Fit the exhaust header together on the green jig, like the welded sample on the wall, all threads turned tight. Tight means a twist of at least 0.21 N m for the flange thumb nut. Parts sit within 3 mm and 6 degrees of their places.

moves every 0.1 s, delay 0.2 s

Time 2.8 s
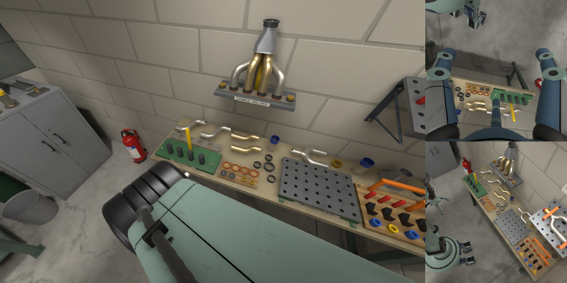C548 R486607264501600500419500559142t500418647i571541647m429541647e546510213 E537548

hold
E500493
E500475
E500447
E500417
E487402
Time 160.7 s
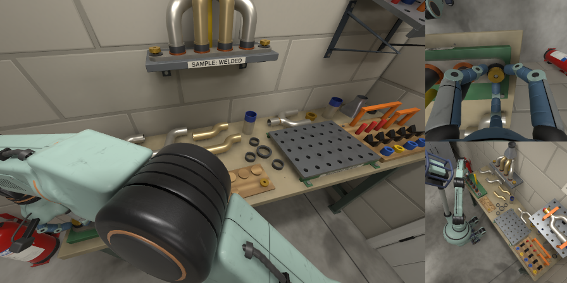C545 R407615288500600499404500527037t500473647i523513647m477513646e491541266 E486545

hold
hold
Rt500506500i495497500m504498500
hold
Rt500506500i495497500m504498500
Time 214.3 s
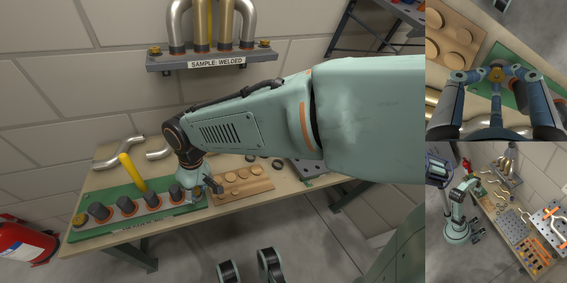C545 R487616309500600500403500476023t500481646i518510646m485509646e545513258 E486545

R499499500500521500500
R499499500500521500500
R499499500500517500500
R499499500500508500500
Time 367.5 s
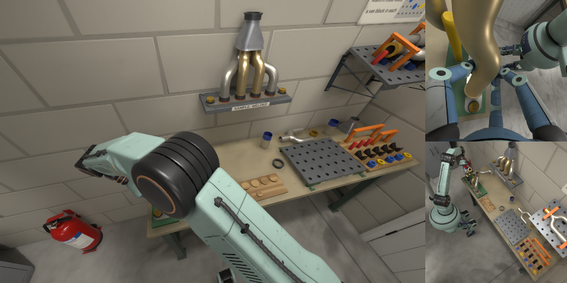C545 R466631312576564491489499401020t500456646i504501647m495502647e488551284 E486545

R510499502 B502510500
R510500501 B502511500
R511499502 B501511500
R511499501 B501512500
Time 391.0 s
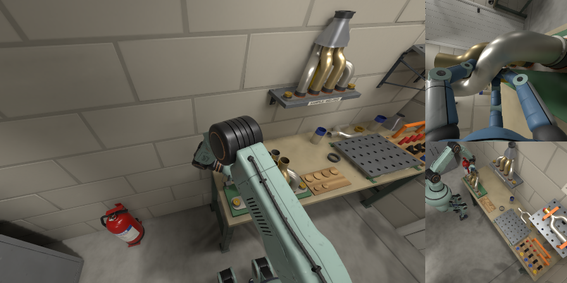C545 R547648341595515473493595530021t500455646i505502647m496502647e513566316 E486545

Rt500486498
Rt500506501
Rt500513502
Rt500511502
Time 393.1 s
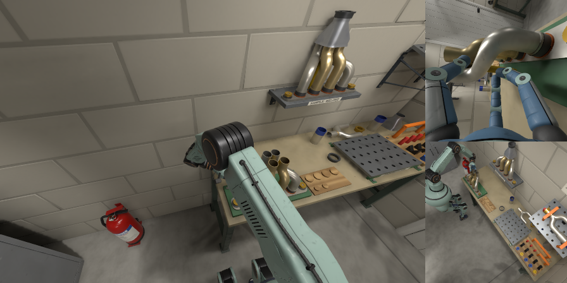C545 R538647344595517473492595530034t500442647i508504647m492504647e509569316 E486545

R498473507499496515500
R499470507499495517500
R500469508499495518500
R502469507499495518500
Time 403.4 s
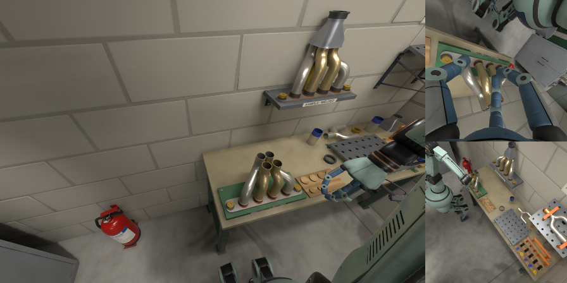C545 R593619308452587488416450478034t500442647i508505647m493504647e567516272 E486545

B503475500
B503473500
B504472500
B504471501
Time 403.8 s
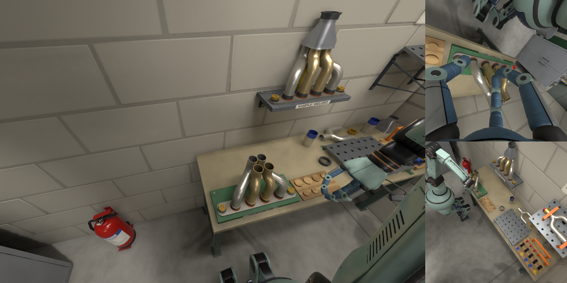C545 R593619308452587488416450478034t500442647i508505647m493504647e568516272 E486545

B504469501
B504467500
B504466500
B504465500
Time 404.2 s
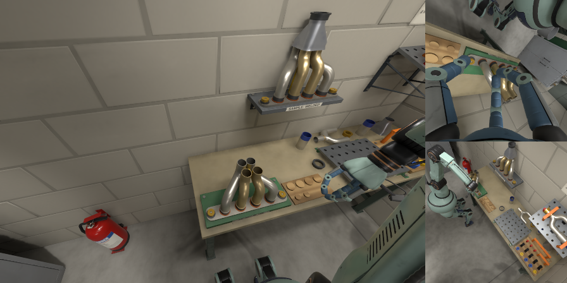C545 R593619308452587488416450478034t500442647i508505647m493504647e568516272 E486545

B505464500
B505463500
B505462500
B505461500
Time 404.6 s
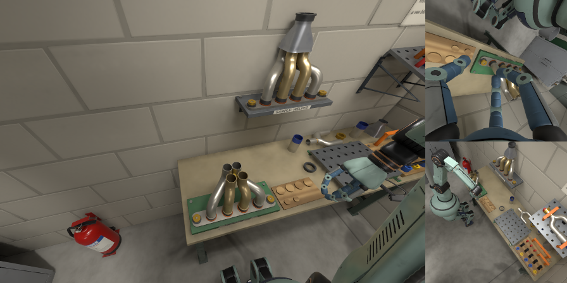C545 R593619308452587488416450478034t500442647i508505647m493504647e568516272 E486545

B505461500
B505461500
B505461500
B505460501
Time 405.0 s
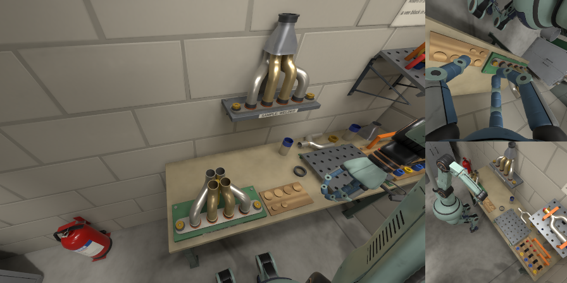C545 R593619308452587488416450478034t500442647i508505647m493504647e568516272 E486545

B505460501
B505460500
B505461500
B505461500
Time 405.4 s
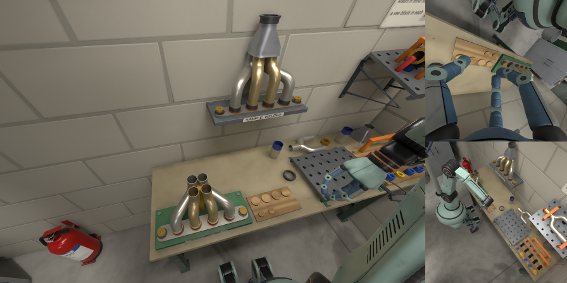C545 R593619308452587488416450478034t500442647i508505647m493504647e568516272 E486545

B505462500
B505462500
B505463500
B505465500
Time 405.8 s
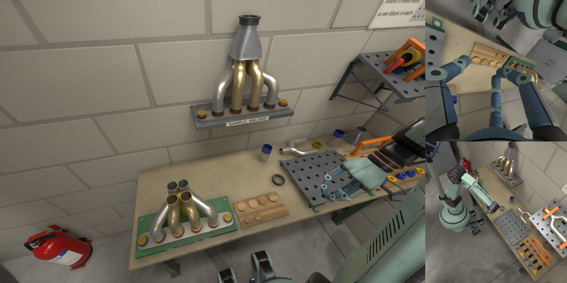C545 R593619308452587488416450478034t500442647i508505647m493504647e568516272 E486545

B505465500
B504466500
B504467500
B504469501
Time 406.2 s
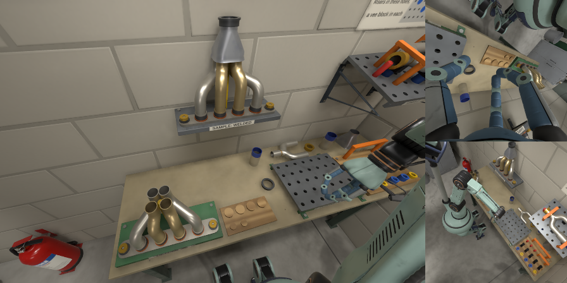C545 R593619308452587488416450478034t500442647i508505647m493504647e568516272 E486545

B504471501
B504472500
B503474500
B503476500
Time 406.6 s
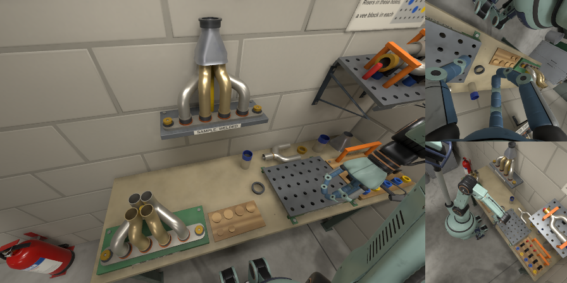C545 R593619308452587488416450478034t500442647i508505647m493504647e567516272 E486545

B503478500
B503480500
B502482500
B502483500
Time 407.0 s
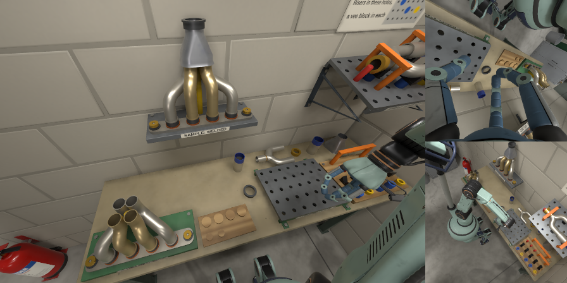C545 R593619308452587488416450478034t500442647i508505647m493504647e567516272 E486545

B502485500
B502488500
B501491500
B501493500
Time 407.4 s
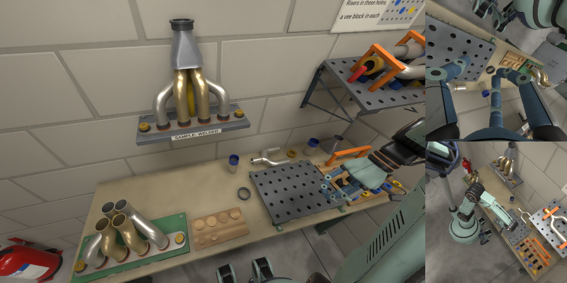C545 R593619308452587488416450478034t500442647i508505647m493504647e566516271 E486545

B500495500
B500497500
hold
hold
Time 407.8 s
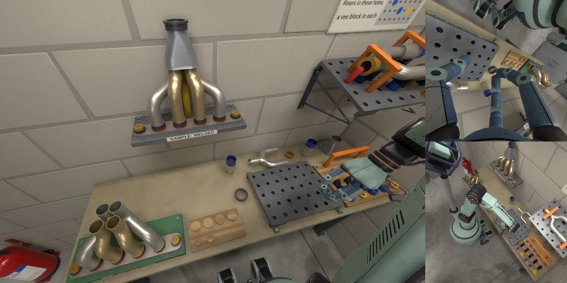C545 R593619308452587488416450478034t500442647i508505647m493504647e566516271 E486545

R501501503500498498500
R502502507501496495500
R504504512501493491500
R506505516501490487500
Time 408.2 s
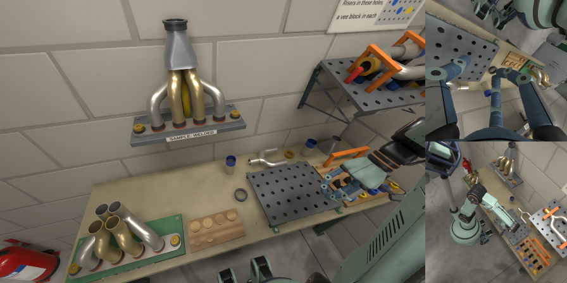C545 R593619309454588487416452476034t500442647i508505647m493504647e565516271 E486545

R507506519501488486500
R508507521501486485500
R509508521501486485500
R511507522501486485500
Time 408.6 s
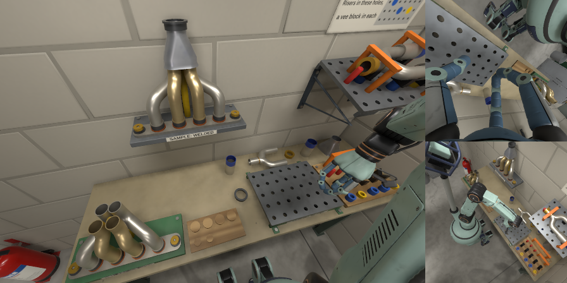C545 R596622316473595482413468462034t500442647i508505647m493504647e563517273 E486545

R512508524500486485500
R514508526499486485500
R517509528499485485500
R519509530499485486500
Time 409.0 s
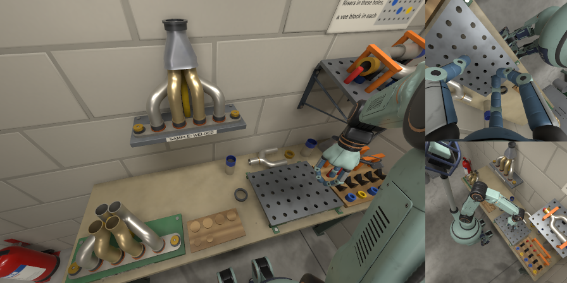C545 R602625326500598479419488443034t500442647i508505647m493504647e562519279 E486545

R521509531498485486500
R523509533498484486500
R524509534498484486500
R525509535498484486500
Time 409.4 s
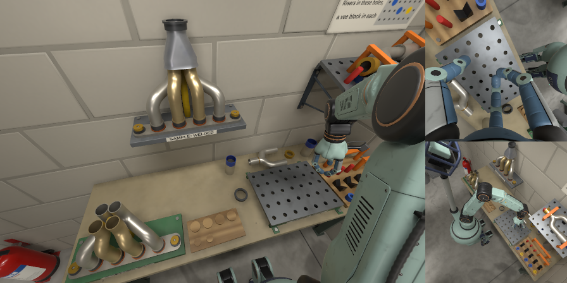C545 R612629340525595479433501426034t500442647i508505647m493504647e563524288 E486545

R526510536498484485500
R526510536498485485500
R526510536498485485500
R527510535497484485500
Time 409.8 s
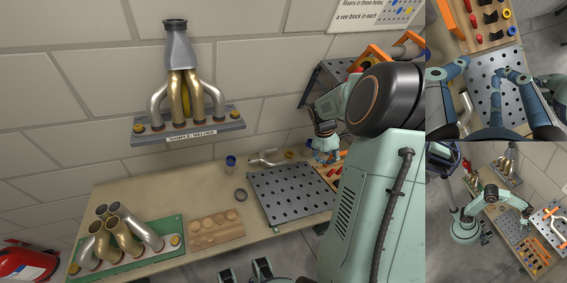C545 R623633356548586485454510412034t500442647i508505647m493504647e565532299 E486545

R529511535497484485500
R532513536496484485500
R535514535496484486500
R538515533496484487500
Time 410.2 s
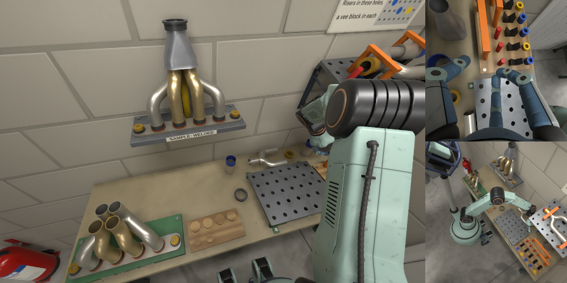C545 R636637372568573495479513403034t500442647i508505647m493504647e568544310 E486545

R540515531496484488500
R541516529496484489500
R541516526496485490500
R539515523496487491500
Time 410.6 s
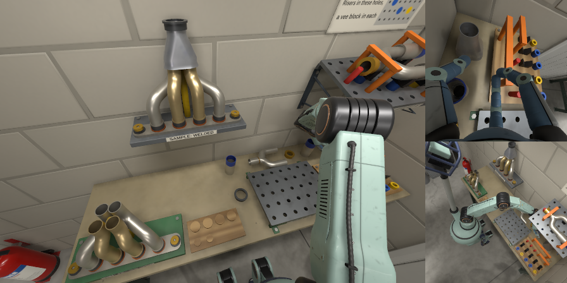C545 R652643388580560508505508400034t500442647i508505647m493504647e576557318 E486545

R530511517497490493500
R520507510498494495500
R510502503499497497500
R504501500
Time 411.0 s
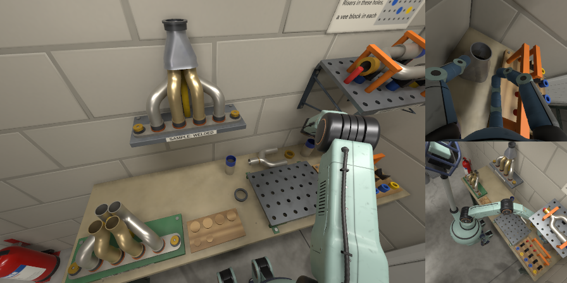C545 R666648397583552519522501402034t500442647i508505647m493504647e582568321 E486545

hold
hold
Rt500491500i501500500m499501500
Rt500489500
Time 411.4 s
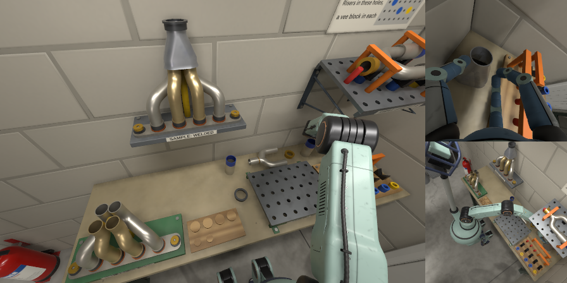C545 R668649398584550520524500403034t500442647i508505647m493504647e583569321 E486545

Rt500490500
Rt500491500
hold
hold
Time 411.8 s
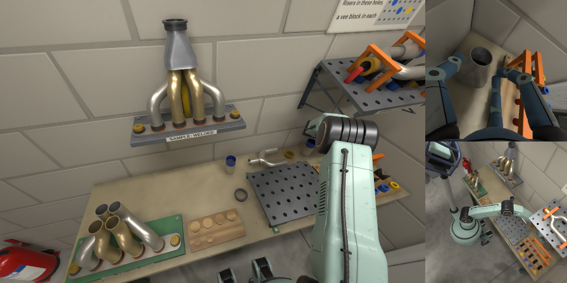C545 R668649398584550520524500403044t500429647i508505647m492505647e583569321 E486545

hold
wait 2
R506507504
R513513507
R517515507
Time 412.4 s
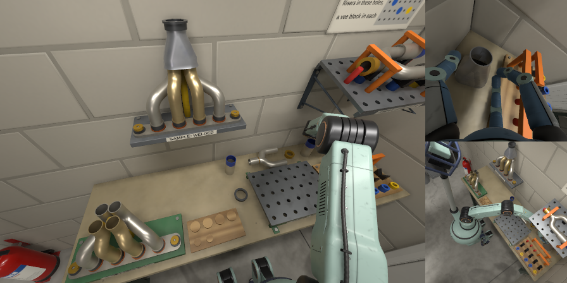C545 R669650399584550520524500403046t500426647i508505647m492505647e584570321 E486545

R516512505
R512508505
R507504505
R503502503
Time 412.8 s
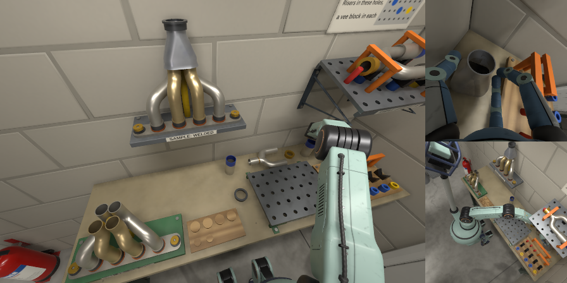C545 R675655401584550520524499403046t500426647i508505647m492505647e587579323 E486545

hold
R500500500
hold
Rt500510500i495497500m504497500
Rt500515500
Rt500514500m504498500
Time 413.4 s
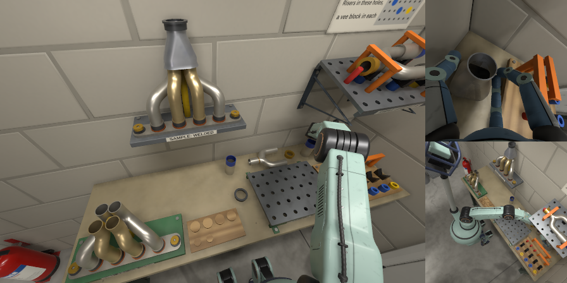C545 R676656402584550520524500403046t500426647i508505647m492505647e588581323 E486545

Rt500511499i497499499
Rt500505500i496498498m504499498
Rt500517499i481490487m518491488
R500500500t500530496i469482473m530483474
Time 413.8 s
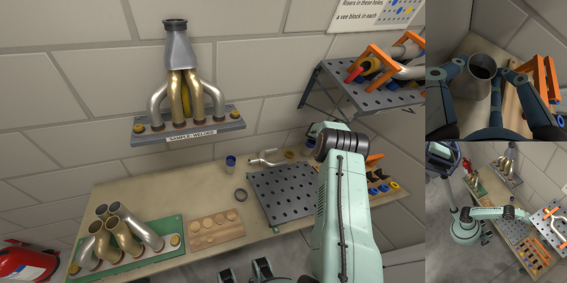C545 R676656402584550520524500403034t500441647i506504648m493503648e588581323 E486545

Rt500539492i462478460m537479462
Ri463478461m536480463
Rt500538492i462478461m536479463
hold
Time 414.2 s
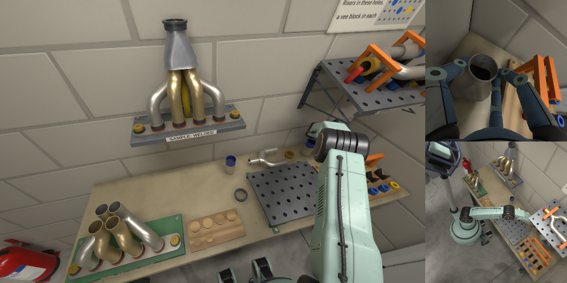C545 R676656402584550520524499403029t500444646i505503647m495503647e588581323 E486545

R500499500m536479463
R500494500
R499487499502501499500
R491476494506505497500
R481467488510509494500
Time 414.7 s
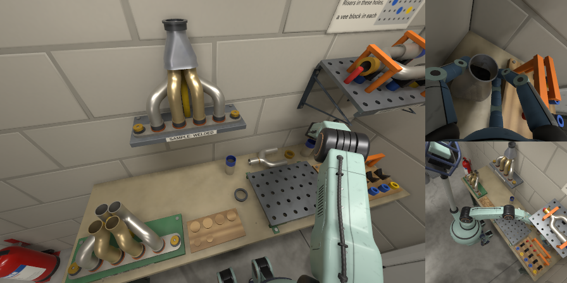C545 R676654402584550520523500403029t500444646i505504647m495503647e587579322 E486545

R472467481513513492500
R467470477516516490500
R463472475518517490500
R460474474518517491500
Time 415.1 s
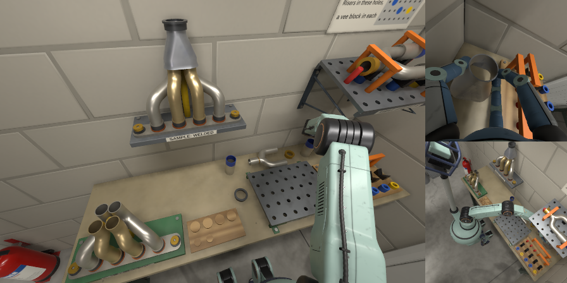C545 R667642395591539514509514401029t500444646i505504647m495503647e579567321 E486545

R459476473518518491500
R459479472517517492500
R458480472515517494500
R458482473514517496500
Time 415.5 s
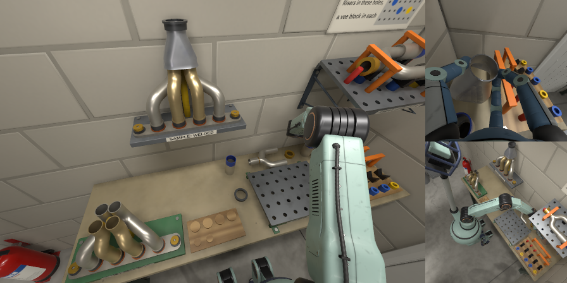C545 R650630384597524499489540409029t500445646i505504648m495503647e568558320 E486545

R457484473513518498500
R456485472512519500500
R455486472511519502500
R454489472510519504500
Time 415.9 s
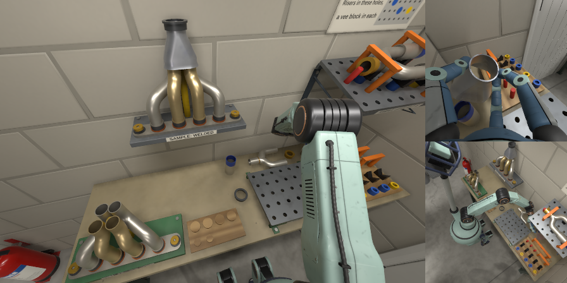C545 R632623371596522480471558424029t500445646i505504648m495504647e559552318 E486545

R456490473508519505500
R457491475507520506500
R459492477507519508500
R460493477506518509500
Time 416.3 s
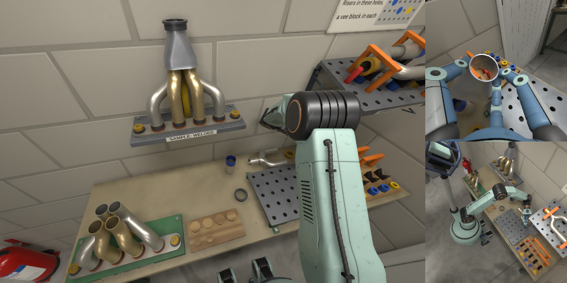C545 R613618358586531459449565444029t500445646i505504648m496504647e553547314 E486545

R461494478505518509500
R461494479505518509500
R462494480504517509500
R462494480504517510500
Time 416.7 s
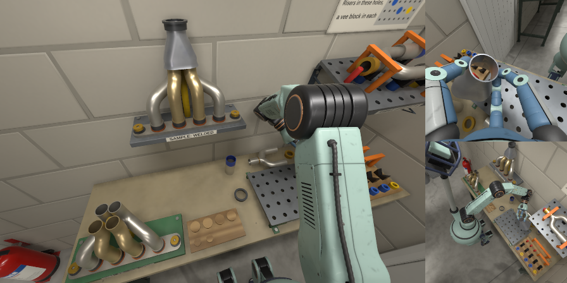C545 R595616348568546442429561465029t500445646i505504648m495504647e550541310 E486545

R461494480504518510500
R461494480504517510500
R461494481504517510500
R461493481503517510500
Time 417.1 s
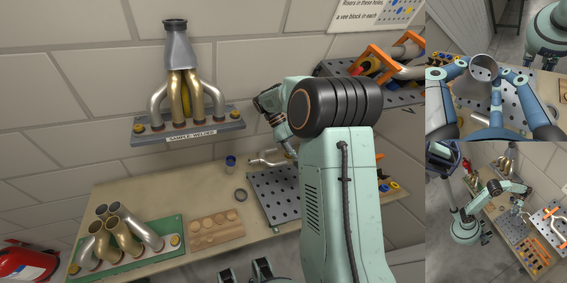C545 R578614339544557431415552489029t500445646i505504648m495504647e549536304 E486545

R460493481503517510500
R459492481504517509500
R458492482504517509500
R460492483503517509500
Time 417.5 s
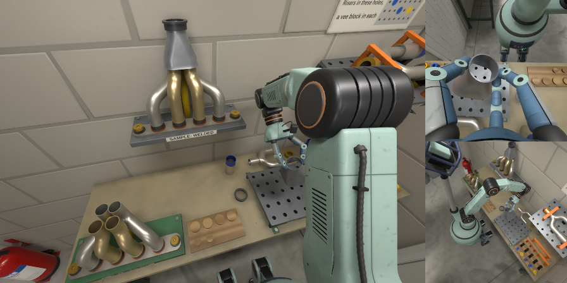C545 R560612330518566427409539513029t500445646i505504648m495504647e548530297 E486545

R474494490502511506500
hold
hold
hold
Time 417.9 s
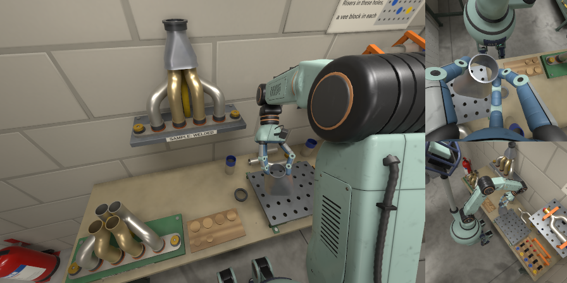C545 R547609324498570428410529531029t500445646i505504648m495504647e548526292 E486545

R480495492501507504500
R461491484502515507500
R453489480503517508500
R451489482503517508500
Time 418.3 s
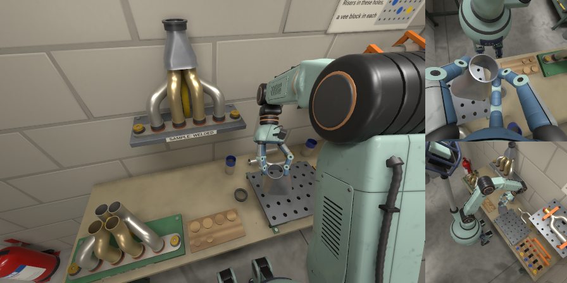C545 R540608322489570430411525539029t500445646i505504648m495504647e547523287 E486545

R449489484502517508500
R449489484501517508500
R449489485501517507500
R449489486501516507500
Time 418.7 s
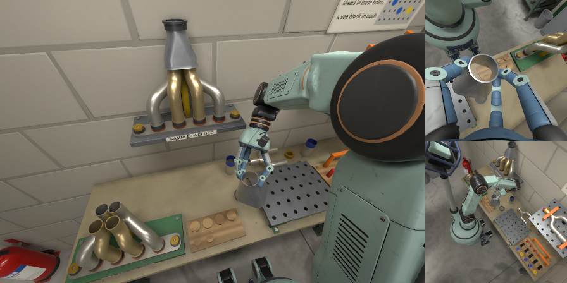C545 R518604314464570438421513560029t500445646i505504648m495503647e546517276 E486545

R448489487500515506500
R447489488500515506500
R447490489500514506500
R447490489500514505500
